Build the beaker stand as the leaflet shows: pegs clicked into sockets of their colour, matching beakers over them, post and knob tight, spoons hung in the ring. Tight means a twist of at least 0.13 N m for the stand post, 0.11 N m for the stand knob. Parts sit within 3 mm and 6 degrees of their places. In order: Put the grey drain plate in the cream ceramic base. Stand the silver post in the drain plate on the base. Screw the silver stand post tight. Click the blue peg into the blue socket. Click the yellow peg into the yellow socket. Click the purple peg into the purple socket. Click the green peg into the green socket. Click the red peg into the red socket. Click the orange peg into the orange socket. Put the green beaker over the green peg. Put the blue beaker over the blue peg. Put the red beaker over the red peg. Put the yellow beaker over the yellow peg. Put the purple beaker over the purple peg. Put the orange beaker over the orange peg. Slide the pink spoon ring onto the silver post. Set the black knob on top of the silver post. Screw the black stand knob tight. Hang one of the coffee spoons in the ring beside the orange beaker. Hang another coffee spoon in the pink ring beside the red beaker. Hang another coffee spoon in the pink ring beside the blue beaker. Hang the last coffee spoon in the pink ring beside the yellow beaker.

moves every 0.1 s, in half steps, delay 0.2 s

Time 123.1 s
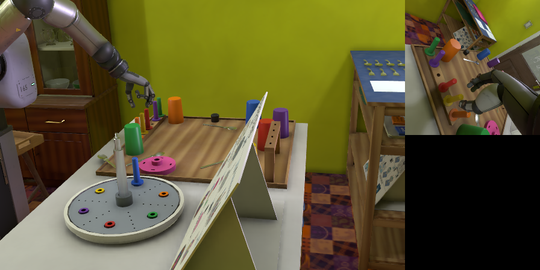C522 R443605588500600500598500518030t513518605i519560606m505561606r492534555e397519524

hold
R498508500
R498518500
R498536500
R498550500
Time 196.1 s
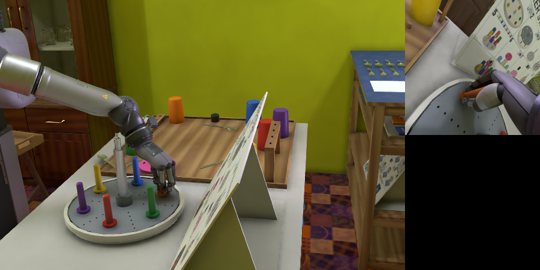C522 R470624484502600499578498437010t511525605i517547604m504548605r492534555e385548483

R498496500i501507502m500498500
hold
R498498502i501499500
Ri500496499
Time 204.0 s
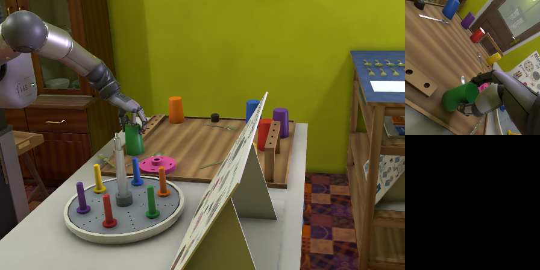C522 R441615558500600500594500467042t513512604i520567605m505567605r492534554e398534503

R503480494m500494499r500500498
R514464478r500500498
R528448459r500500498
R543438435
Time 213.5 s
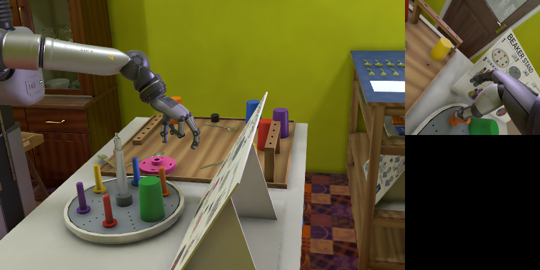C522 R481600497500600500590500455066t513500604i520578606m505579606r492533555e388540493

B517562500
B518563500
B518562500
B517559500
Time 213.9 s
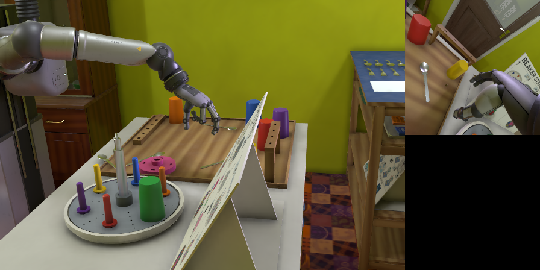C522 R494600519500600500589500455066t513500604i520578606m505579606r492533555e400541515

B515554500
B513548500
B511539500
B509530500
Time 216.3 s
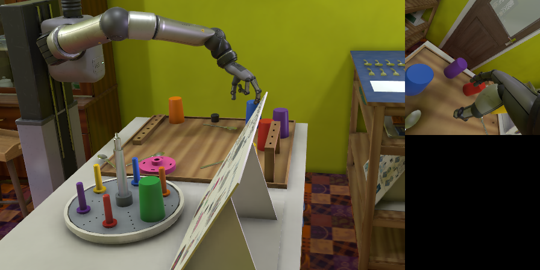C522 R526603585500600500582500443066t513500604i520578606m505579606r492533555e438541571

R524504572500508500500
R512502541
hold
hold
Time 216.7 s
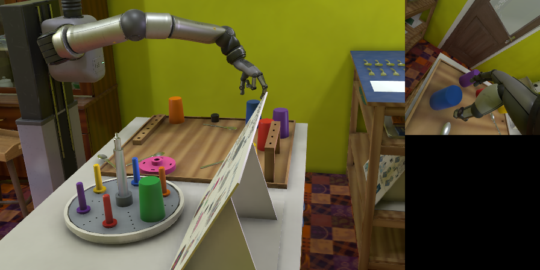C522 R533604602500600500578500437066t513500604i520578606m505579606r492533555e446544588

hold
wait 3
R498496498
hold
hold
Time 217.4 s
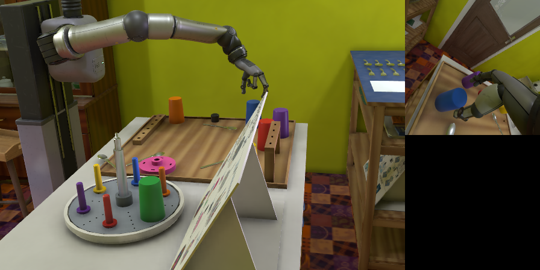C522 R534604604500600500578500437066t513500604i520578606m505579606r492533555e446545590

hold
hold
R498508500
R498520500e504516498
R498538502e506526499
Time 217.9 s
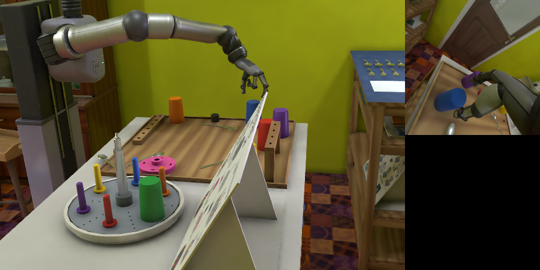C522 R534604604500600500578500437066t513500604i520578606m505579606r492533555e446545590

R500550502500502500500
R500550502
R500540502
R498522502
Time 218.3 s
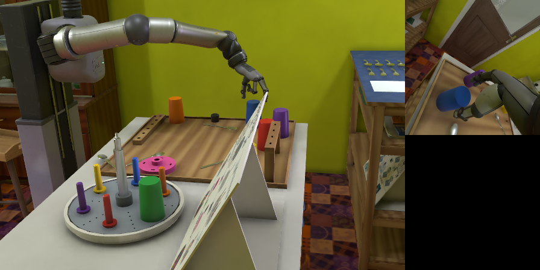C522 R534610604500600500577500437066t513500604i520578606m505579606r492533555e447548590

hold
hold
hold
hold
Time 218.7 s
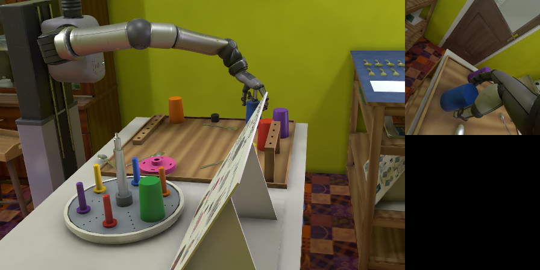C522 R534615604500600500577500436066t513500604i520578606m505579606r492533555e448551591

hold
Rt500505500i500497500m500495500
hold
Rt500505500
Rt500505500i500497500m500495500
Rt500505500m500495500
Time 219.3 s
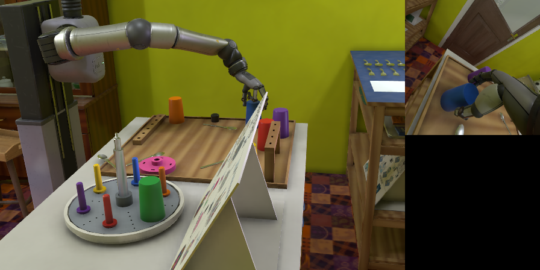C522 R534615604500600500577500436059t513504604i520576606m505575606r492533555e448551591

Rt500505500i500497500m500495500
Rt500504500i500497500m500495500
Rt500504500i500497500m500495500
Rt500504500i500497500m500495500
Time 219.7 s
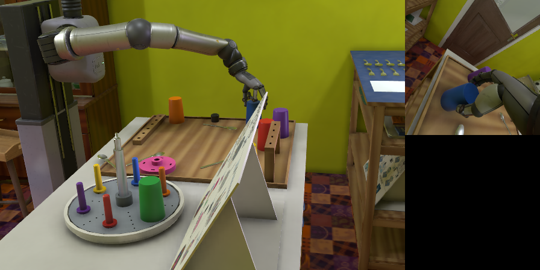C522 R534615604500600500577500436050t513509605i520573606m505569606r492533555e448551591

Rt500504500i500496500m500494500
Rt500499500m500500499
Ri500496500
R498500500i500495500
Ri500495500
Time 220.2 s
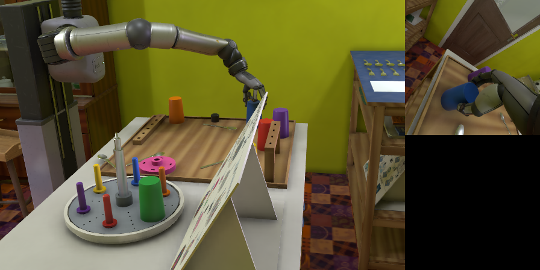C522 R534615604500600500577500436044t513511605i520568606m505565606r492533555e448551591

Ri500498500
Rt500505500m500499500
R498498502t500511499i500497499m500496500r500500498
Rt501514499i500495499m500495500
R496492498t501512499m500495499r500500497
R493482495500502500500t501512499i499492499m500494499
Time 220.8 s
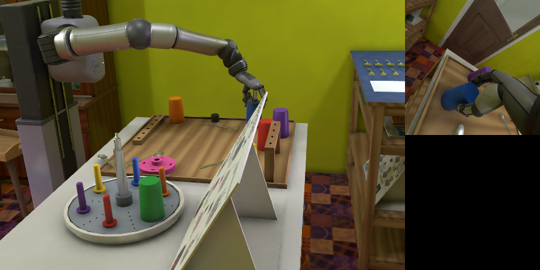C522 R534615604500600500577500436042t513511605i520566606m505566605r492533555e448551591

R482470478500508500500r500500498
R463460456500514498500r500500498
R444458430500522500500t501508499i499494499m500496499r500500498e468452427
R428462409500528500500r500500498
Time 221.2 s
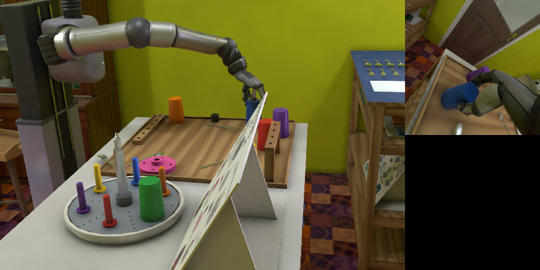C522 R533613603500600500576500435040t513512605i520565605m505565605r492533552e447549589

R421468398500532500500r500500498
R416470392500534500500t501511498r500500498
R414470393500534500500t501512498m500496499r500501498e439462418
R414470393500534500500t501513498i500493499m500495499e435470422
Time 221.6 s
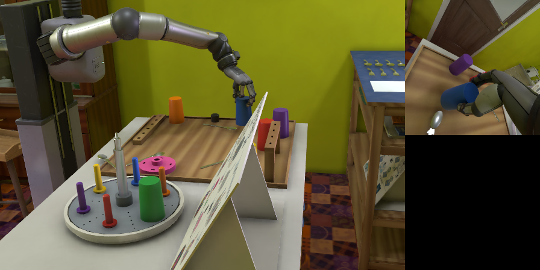C522 R523607589500600500566500425041t513511605i520565605m505564605r492534550e440541576

R414472393500534502500e432476427
R414472393500536502500r500501499e430480433
R414472393500536502500i499493499e427484437
R416472392500536500500e425490440
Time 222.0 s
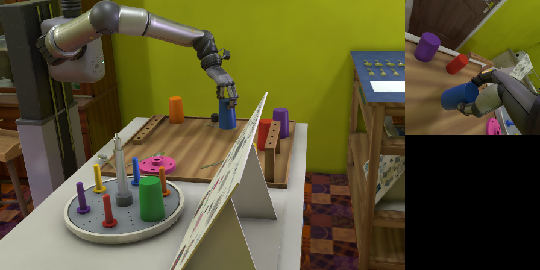C522 R508602571501600500550500413040t513511604i520565605m505564605r492534548e429535563

R416472392500534500500e424494444
R416472392498534500500t501511499i499494499m500496499r499501499e422500448
R416470392498534502500t501509499e422504452
R414472393500534502500t501511499
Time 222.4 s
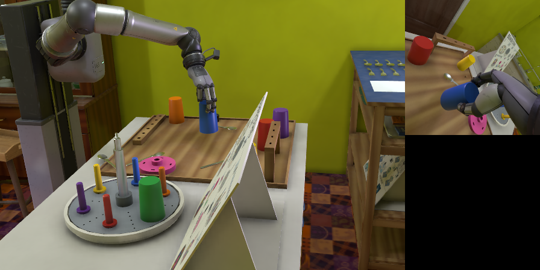C522 R494598552501600501531500405040t513511604i520565605m505564605r492535547e416533553

R414472393500534502500t501510499
R414472393500534500500t500511499
R416472394498536500500t500512499i499493499m500495499
R416472394498536500500t501513499e435526473
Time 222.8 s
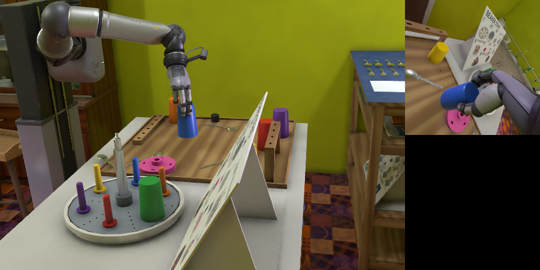C522 R480593534500600501512501401041t513511604i520565605m505564605r491536546e403534545

R416472392498536502500
R416472392500534502500
R421480400500534500500t501511499i500494500m500496499
R430494413500532500500t500509499
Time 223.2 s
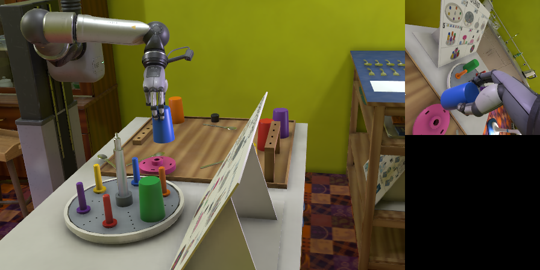C522 R466589515501600500491500400040t513511605i520565605m505564605r491536546e391537540

R449512435498528500500t500511499
R467522459498522500500t500509499i499494499
R484522482498514500500r500500501
R493514495t501509499
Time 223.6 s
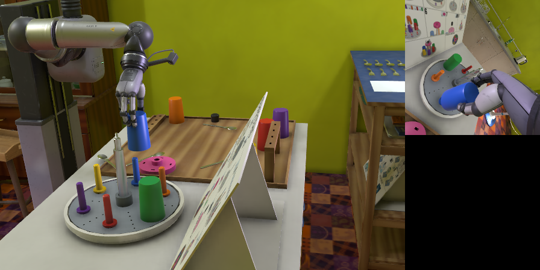C522 R453587500501600501473501404041t513511605i520565606m505564605r491536546e385541538

Ri499495499
R500500502500502500500
R500498502
hold
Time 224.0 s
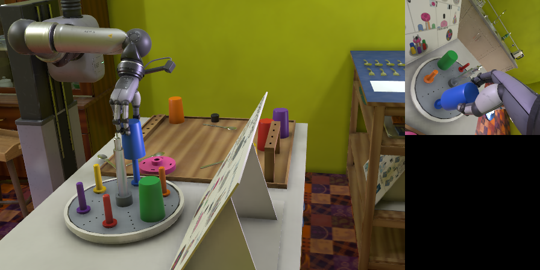C522 R451591497501600500467500406041t513511605i520565605m505564605r491536547e385542538

R500500502t501512498i500494499
R498506502t501513498i500493499m500495499
R498516504500500502500
R498536504
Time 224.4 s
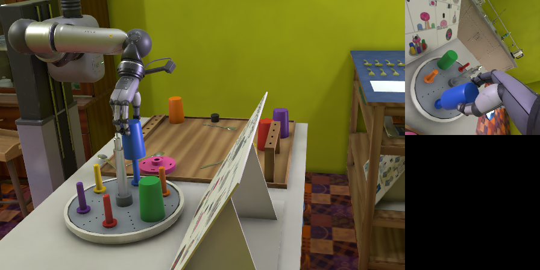C522 R451591497501600500466500406040t513511604i520565605m505564605r491536547e385542538

R500556504502500502500t500509499i499495499m500496499
R500574502e508524495
R498578502
R498568502
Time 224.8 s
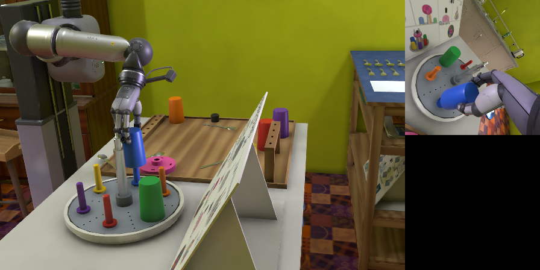C522 R451598497499600501466501406041t513511604i520565605m505564605r491536547e386543538

R498548502t500511499i499494500
R500526502t501512499i499493500m500495499
R500510502
Rt501511499i500494499r500500499
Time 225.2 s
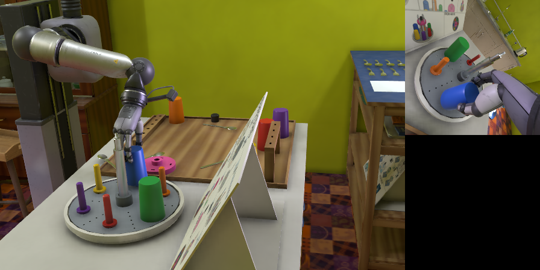C522 R451609497499600501466501406041t513511604i520565605m505564605r491536547e387546537

Rt500509499m500496499
Ri500495499
hold
Rr500500501
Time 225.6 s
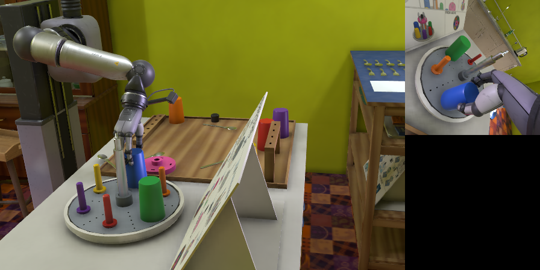C522 R451610497499600501466501406041t513511605i520565605m505564605r491536547e388546537

hold
R500498504
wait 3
R500500502
R500504502
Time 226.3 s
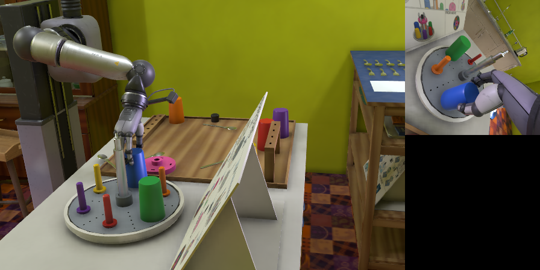C522 R451610498500600501466501406041t513511605i520565605m505564605r491536547e388546537

R500506502
R498508502
hold
hold
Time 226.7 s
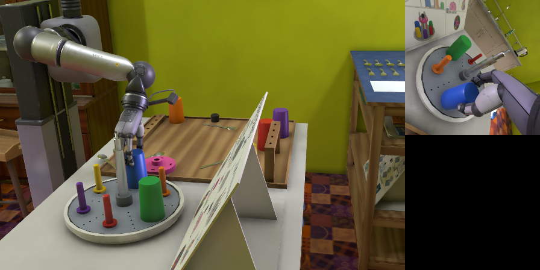C522 R451611498500600501466501406041t513511605i520565605m505564605r491536547e388546537

hold
R500498502
R500496500
R500498502t501511499i499494499
R500500502t501509499i499495499
R500502502
Rt501510499
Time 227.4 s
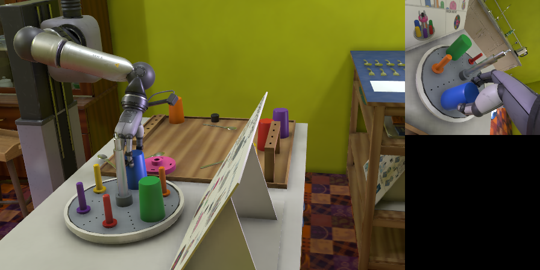C522 R451611498499600501466501406041t513511605i520565605m505564605r491536547e388547537

Rt501511499i499494500
Rt501513499m500495499
Ri499493500r500500499
hold
R498500502t501513498
R498498502502500500500
hold
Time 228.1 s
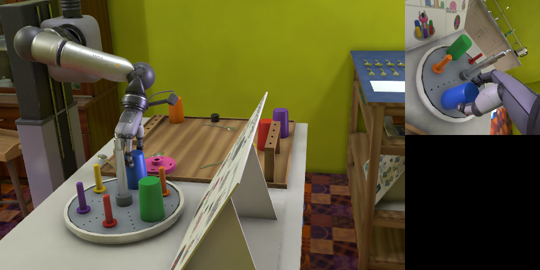C522 R451611498500600501466501406040t513511605i519565606m505564605r491536547e388546537

R500502500
Rt501509499i500495499m500496499
Ri500494499
Rt501511499
R500502502t501513499m500495499
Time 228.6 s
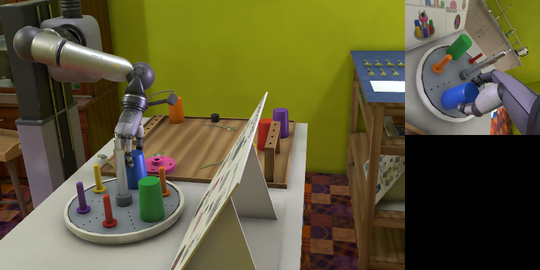C522 R451611498500600502466502406041t513511604i520565606m505564605r491536546e388547537

Rt501513498i499494499
hold
R500498502i499493499
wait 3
R500500502t500511499i499494499m500496499
Rt500504500i500498500m500498500
R500502500t500499500i500501500m500501500
Rt500498500i500502500m500502500
Rt500497500i500503500m500504500
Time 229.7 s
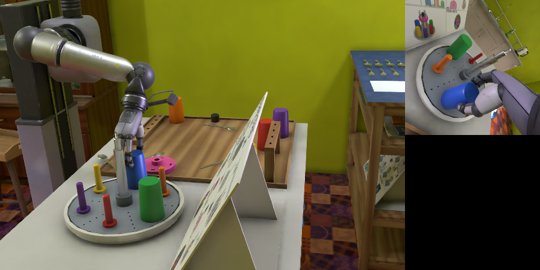C522 R451611498500600502466502406041t513511604i520565605m505564605r491536546e388547537

Rt500496500i500504500m500504500
Rt500491500i500511500m500511500r500499503
Ri500511500m500511500r501498505
Rr501498506
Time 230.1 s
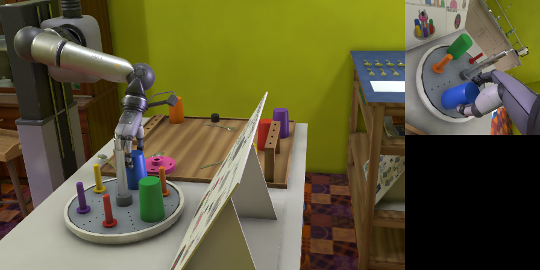C522 R451611497500600502466502406047t513508604i520568605m505567605r491536546e388547537

Rm500504500r500499505
Rr500500504
Rr500500503
hold
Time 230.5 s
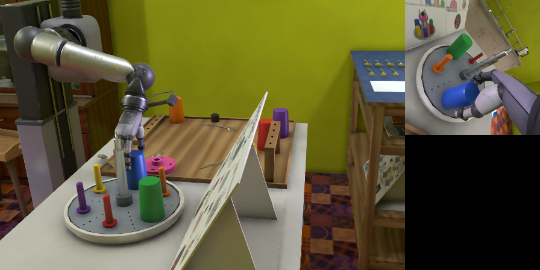C522 R451611497500600502466502406065t513500604i520578605m505578605r492534552e388547537

R498486502
R498470502
R503442506500498500500
R507418507500496500500
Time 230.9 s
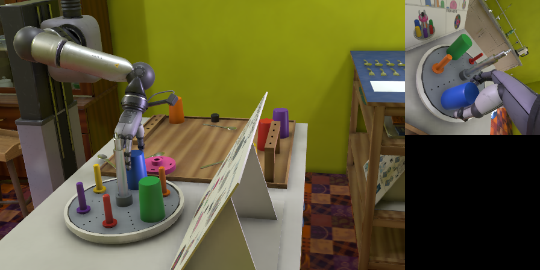C522 R451610497500600502466502406066t513500604i520579605m505578605r492534555e388547537

R522416520498488500500
R542428532498478500500
R563454547496468500500
R581478558496460500500
